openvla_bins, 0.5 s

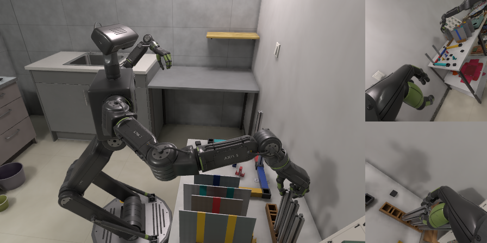R 342 230 753, 1 87 50, 99 6 -12, 18, tips 15 29 124, 24 61 126, 7 63 125, -10 40 64, -21 39 57. L -112 -355 1524, 26 93 27, -70 -1 71, 36, tips 15 -21 124, 24 -73 125, 6 -73 126, -10 -41 66, -22 -39 60. Base. Camera 793, 0 -87 -50

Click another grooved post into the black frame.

128 104 118 130 129 126 8 129 128 128 128 127 128 128 127 128 128 128 125 128 129 125 128 128 128 128 128 128 97 128 128 128 128 128 128 128 128 128 128 128 128 128 128 128 128 128 128
